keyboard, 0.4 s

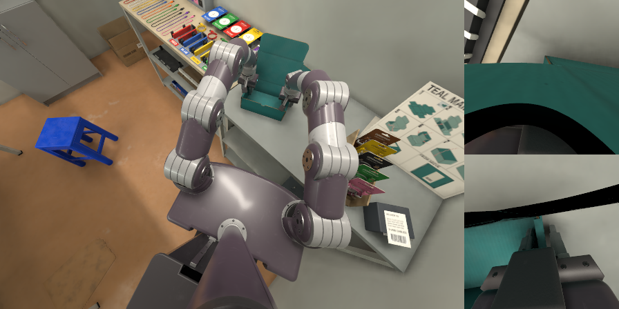R 301 687 566, 21 94 27, 92 -10 -37, 32. L 86 682 649, 7 98 16, 92 0 -39, 32. Base. Camera 710, 0 93 36, 100 0 0

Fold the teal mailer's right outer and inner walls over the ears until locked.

R> a4 r8 s1 k6 j8
